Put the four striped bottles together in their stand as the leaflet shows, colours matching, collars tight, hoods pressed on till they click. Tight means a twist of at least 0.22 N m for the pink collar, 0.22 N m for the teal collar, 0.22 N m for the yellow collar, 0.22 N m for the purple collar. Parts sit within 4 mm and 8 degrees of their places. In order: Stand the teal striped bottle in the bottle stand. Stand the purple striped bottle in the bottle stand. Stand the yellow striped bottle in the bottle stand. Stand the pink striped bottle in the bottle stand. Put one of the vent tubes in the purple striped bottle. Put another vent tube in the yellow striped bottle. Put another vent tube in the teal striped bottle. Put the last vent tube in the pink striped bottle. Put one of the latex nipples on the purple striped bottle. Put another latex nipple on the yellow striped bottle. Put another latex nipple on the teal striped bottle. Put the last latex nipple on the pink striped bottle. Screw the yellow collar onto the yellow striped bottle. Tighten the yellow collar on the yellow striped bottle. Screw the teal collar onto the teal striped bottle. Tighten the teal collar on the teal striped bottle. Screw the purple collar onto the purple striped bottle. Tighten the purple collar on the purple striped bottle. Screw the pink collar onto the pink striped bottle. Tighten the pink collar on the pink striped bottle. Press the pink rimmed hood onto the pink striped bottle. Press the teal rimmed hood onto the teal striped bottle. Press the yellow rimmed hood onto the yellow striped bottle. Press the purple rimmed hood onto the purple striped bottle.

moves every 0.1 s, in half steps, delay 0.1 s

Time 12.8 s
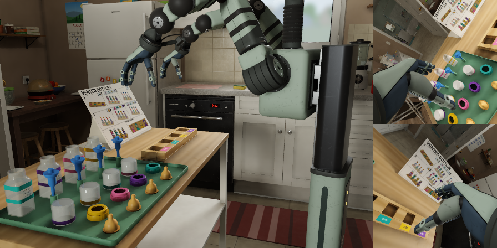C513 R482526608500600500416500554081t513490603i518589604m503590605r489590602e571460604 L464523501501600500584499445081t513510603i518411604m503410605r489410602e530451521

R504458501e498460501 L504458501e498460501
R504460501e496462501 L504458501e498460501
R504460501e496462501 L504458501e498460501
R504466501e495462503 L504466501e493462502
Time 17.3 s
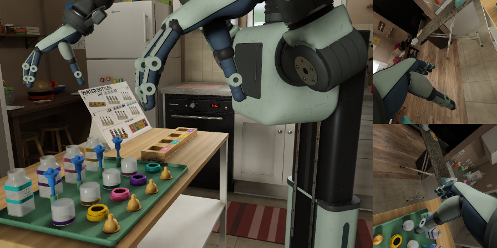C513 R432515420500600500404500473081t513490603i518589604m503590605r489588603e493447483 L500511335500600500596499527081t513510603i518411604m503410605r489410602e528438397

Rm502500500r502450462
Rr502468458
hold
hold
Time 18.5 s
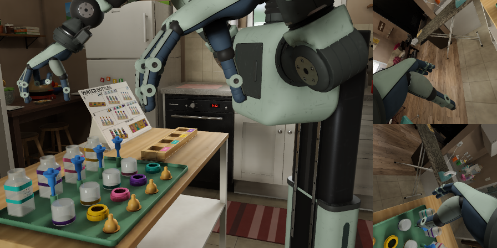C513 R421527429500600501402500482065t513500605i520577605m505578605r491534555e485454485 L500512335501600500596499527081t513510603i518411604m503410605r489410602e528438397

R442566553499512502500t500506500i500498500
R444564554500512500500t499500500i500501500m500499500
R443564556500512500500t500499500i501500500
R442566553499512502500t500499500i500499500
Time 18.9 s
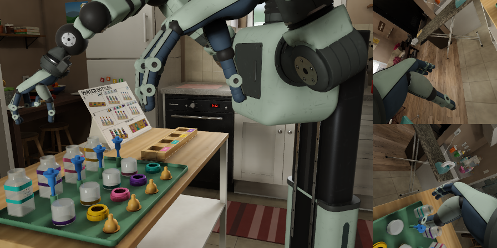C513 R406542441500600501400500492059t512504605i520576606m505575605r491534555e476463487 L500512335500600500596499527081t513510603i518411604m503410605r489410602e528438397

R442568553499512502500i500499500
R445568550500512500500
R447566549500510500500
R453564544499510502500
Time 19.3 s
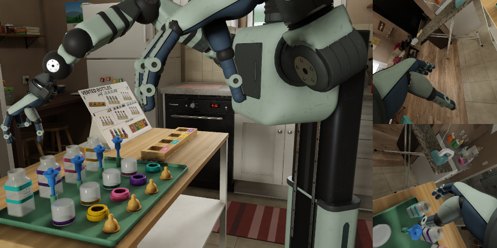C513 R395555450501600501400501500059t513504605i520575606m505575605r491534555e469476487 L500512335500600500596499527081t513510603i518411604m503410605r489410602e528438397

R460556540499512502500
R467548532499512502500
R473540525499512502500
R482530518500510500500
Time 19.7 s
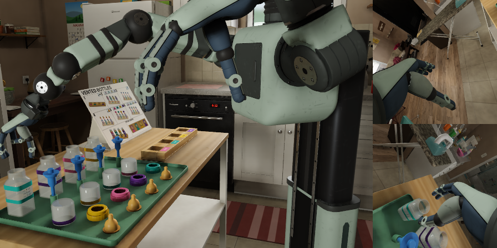C513 R386567457500600500400500508059t513504605i520575606m505575605r491534555e466488486 L500512335501600500596499527081t513510603i518411604m503410605r489410602e529438397

R493514510
hold
hold
hold
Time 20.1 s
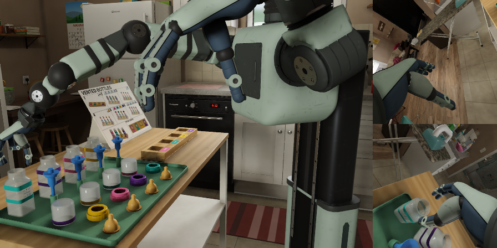C513 R384571459500600500401500512059t513504605i520575606m505575605r491534555e465491486 L500512335501600500596499527081t513510603i518411604m503410605r489410602e529438397

hold
hold
R503498503
hold
R505496504
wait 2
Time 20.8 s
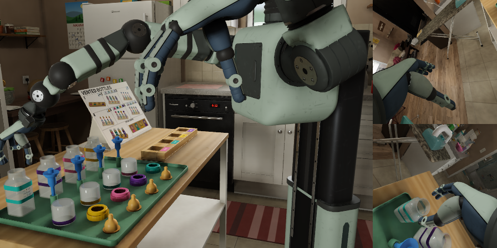C513 R384570459500600500401500512059t513504605i520575606m505575605r491534555e465490486 L500512335501600500596499527081t513510603i518411604m503410605r489410602e528438397

hold
hold
Re505498483
R502498501e510494476
Re511494472
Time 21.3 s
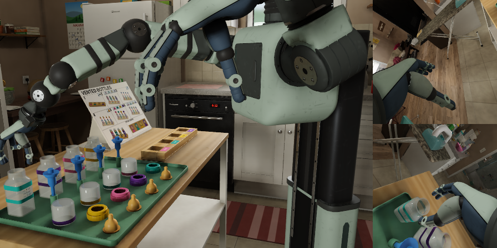C513 R384570459500600500401500512059t513504605i520575606m505575605r491534555e466489484 L500512335501600500596499527081t513510603i518411604m503410605r489410602e529438397

Re511496472
Re513498472
R503498503e511502472
Re511504472
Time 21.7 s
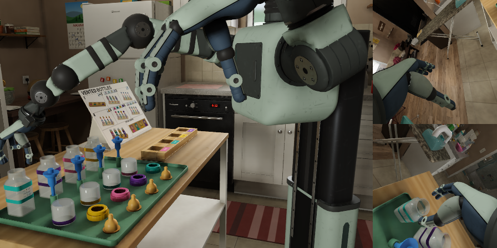C513 R384570459500600500401500512059t513504605i520575606m505575605r491534555e469487478 L500512335501600500596499527081t513510603i518411604m503410605r489410602e529438397

Re510506474
R502510501t500503500i500497500m500496500
R501528498t500504500i500496500m500495500
R500538500t500504500i500496500m500495500
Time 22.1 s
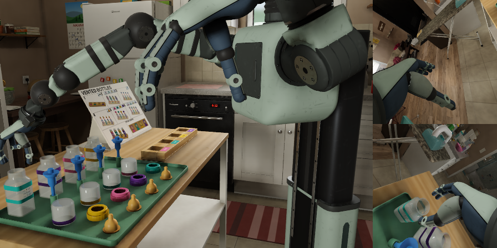C513 R384572459500600500401500512056t513505605i520573606m505573605r491534555e470489474 L500512335500600500596499527081t513510603i518411604m503410605r489410602e528438397

R499536502t500504500i500496500m500495500
R501524504t500504500i500496500m500495500
Rt500504500i500495500m500495500
Rt500504500i500495500m500495500
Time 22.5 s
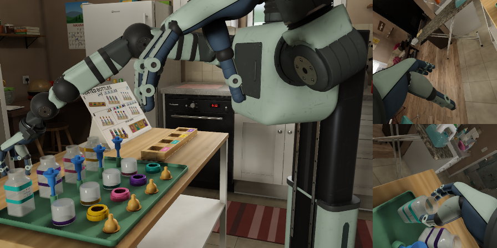C513 R384579459500600500401500512045t513510605i520568606m505567605r491534555e469494474 L500512335501600500596499527081t513510603i518411604m503410605r489410602e528438397

R504498501t500504500i500495500m500495500
Rt500504500i500495500m500495500
Rt500499500i500497500m500500499
Rt500508499i500497499m500497499
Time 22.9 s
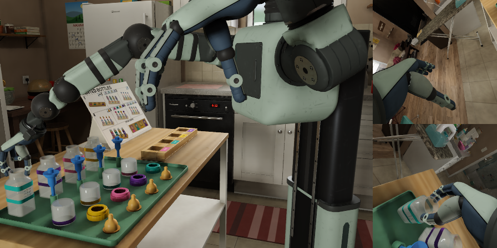C513 R384578459500600500401500512039t513511605i520563606m505563605r491534555e469494474 L500512335500600500596499527081t513510603i518411604m503410605r489410602e528438397

Rt501516497i499494499m500494498r500500497
Rt502522495i499491498m500491497
Rt502520496
R501482502t501520496i499488498m500489497r500500498
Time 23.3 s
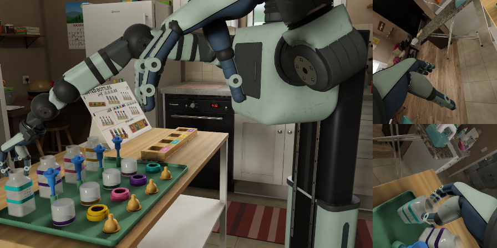C513 R384579459500600500401500512036t513514604i520563605m505562605r491534552e469494474 L500512335501600500596499527081t513510603i518411604m503410605r489410602e528438397

R501460502r500500498
R503432503i499489498r500500498
R506412502
R506398506t502521496r500501498
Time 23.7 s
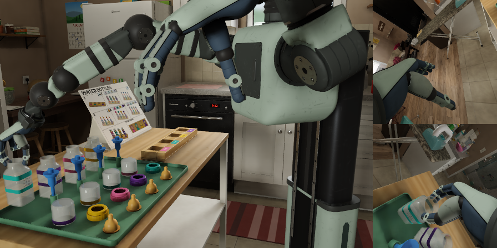C513 R384566459500600500401500512036t513514604i521562605m505562605r491534550e471484474 L500512335501600500596499527081t513510603i518411604m503410605r489410602e528438397

R510394516
R521402534e529428509
R535414555r500501498
R547436573
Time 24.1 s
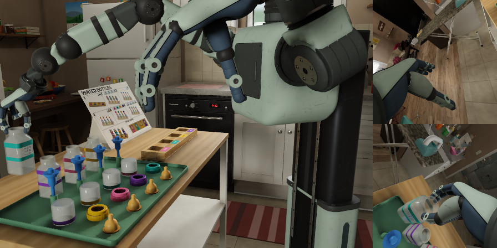C513 R388546465500600500401500511036t513514605i521562605m505562605r491535548e478467477 L500512335501600500596499527081t513510603i518411604m503410605r489410602e529438397

R553460585
R557482593
R559494595
R559500593498502499500
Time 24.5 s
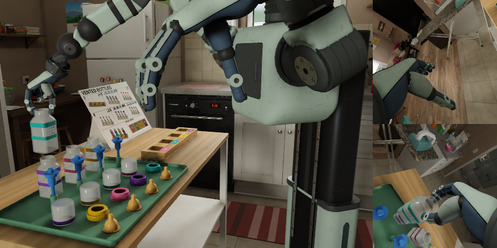C513 R399541484500600500401500511036t513514605i521562605m505562605r491536547e485454484 L500511335501600500596499527081t513510603i518411604m503410605r489410602e528438397

R559502593
R561502594
R561502594e516476536
R561502594e514480538
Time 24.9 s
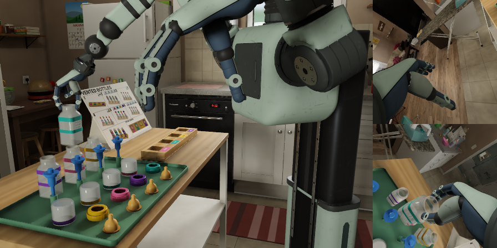C513 R411541504500600500401500512036t513514605i521562605m505562605r491536547e489447493 L500511335501600500596499527081t513510603i518411604m503410605r489410602e528438397

R559502593
R559502593
R559502593
R561502594
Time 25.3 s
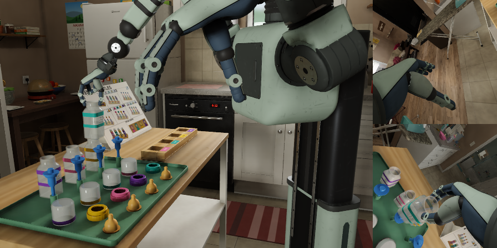C513 R423542524500600500401500512036t513514605i521562605m505562605r491536547e493443505 L500512335501600500596499527081t513510603i518411604m503410605r489410602e528438397

R561502594
R560504592
R560506592e518500564
R562510592501498498500e502510547
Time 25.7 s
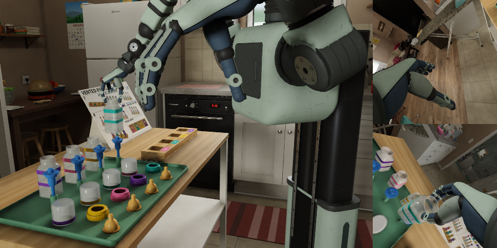C513 R436543544500600500401500512036t513514605i521562605m505562605r491536547e498441520 L500511335501600500596499527081t513510603i518411604m503410605r489410602e528438397

R560512592e487518536
R558516591t503521496e488522545
R558520589e488526553
R560526590e495530563
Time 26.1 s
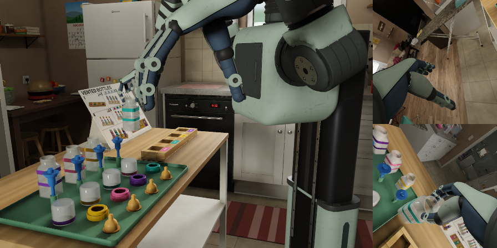C513 R449547566501600500401501511036t514514605i521562605m505562605r491536547e496445529 L500511335501600500596499527081t513510603i518411604m503410605r489410602e528438397

R558530589e492538567
R557536587e493546569
R558540585e504548575
R556542582e518550579
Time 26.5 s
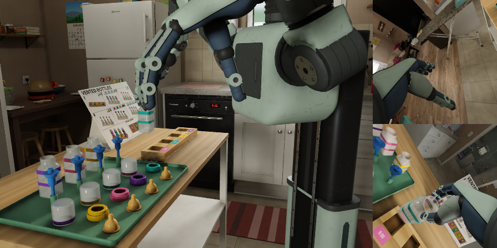C513 R459554583501600500401501511036t514514605i521562605m505562605r491536547e496454545 L500511335501600500596499527081t513510603i518411604m503410605r489410602e528438397

R554544582
R552542577e515556565
R547536567e507558552
R540528554e510550543
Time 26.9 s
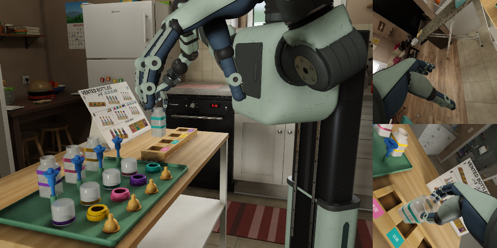C513 R470564601500600500401500512036t514514605i521562605m505562605r491536547e499466559 L500511336501600500596499527081t513510603i518411604m503410605r489410602e528438397

R531522543
R520514525
R510506509502500501500
R504498501t501521495m500491498
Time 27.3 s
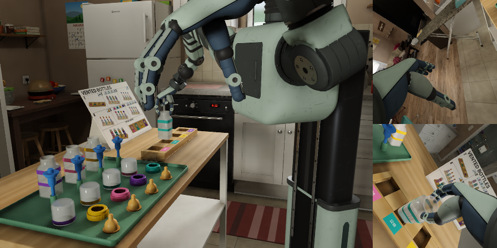C513 R474567606500600500401500512036t514514605i521562605m505562605r491536547e502471564 L500511335501600500596499527081t513510603i518411604m503410605r489410602e528438397

hold
hold
hold
hold
R503498497
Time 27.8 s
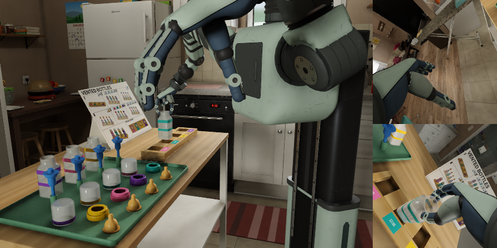C513 R474567606500600500401500512036t514514605i521563605m506562605r491536547e501471564 L500511335501600500596499527081t513510603i518411604m503410605r489410602e528438397

hold
R501496496
hold
hold
R502506501500498500500
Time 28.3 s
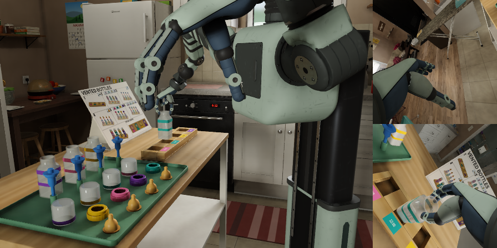C513 R473567606500600500401500512036t514514605i521563605m506562605r491536547e501471563 L500511335501600500596499527081t513510603i518411604m503410605r489410602e528438397

R501514502
R501522502
R502524501
R501528498
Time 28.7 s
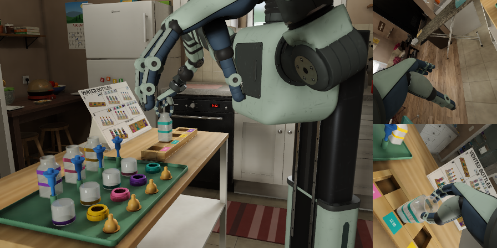C513 R473571606500600500401500511036t514514605i521563605m506562605r491536547e502474565 L500511335501600500596499527081t513510603i518411604m503410605r489410602e528438397

R502528499t500521495i498489497
R502524499
R502518499
R502510499
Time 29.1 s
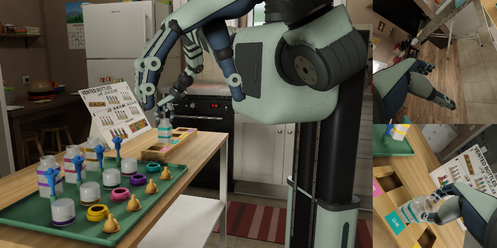C513 R473577606500600500401500511036t513514604i520562605m506562605r491536547e502478567 L500511335501600500596499527081t513510603i518411604m503410605r489410602e528438397

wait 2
Rt501516497i499492499m500492498
Rt500505500i500497500m500497500
Rt500499500i500501500m500501500
hold
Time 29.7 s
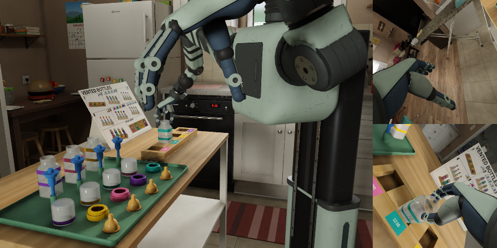C513 R473577606500600500401500511039t512512605i520564605m506563606r491536547e502478568 L500511335501600500596499527081t513510603i518411604m503410605r489410602e528438397

R502500499i500501500m500501500
Rt500499500i500501500m500501500
Rt500498500i500503500m500503500
R502494499t500494500i500507500m500508500r500499502
R500476494t500492500i500509500m500510500r500499504
R492456485t500494500r500499504
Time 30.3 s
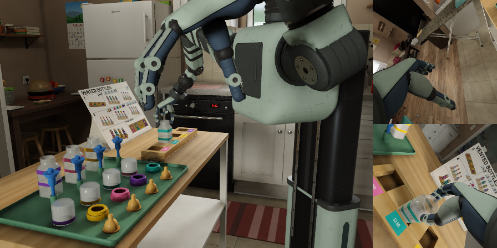C513 R473577606500600500401500511048t513508605i520569605m506569606r491535548e502477567 L500511335501600500596499527081t513510603i518411604m503410605r489410602e528438397

R475456459r500499505
R458468433500502500500r500499504
R444484416r500499503
R440492410500502500500r500500502
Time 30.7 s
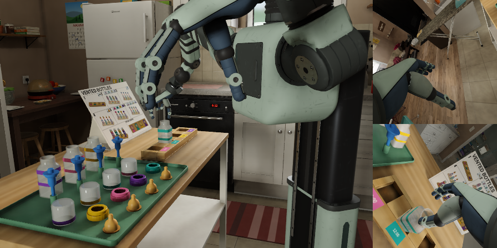C513 R466569596500600500401500512058t512504605i520574605m506574606r491534554e496468557 L500511335501600500596499527081t513510603i518411604m503410605r489410602e528438397

R440496410500504500500
R440498408t500501500
R440498408499502502500
R440496408499502502500
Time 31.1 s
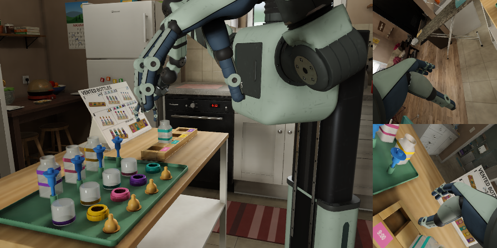C513 R452569574500600500401500513058t512504605i520574605m506574606r491534555e488462545 L500511335501600500596499527081t513510603i518411604m503410605r489410602e528438397

R440496408500504500500
R439496406
R438496408500502500500
R438496408500504500500
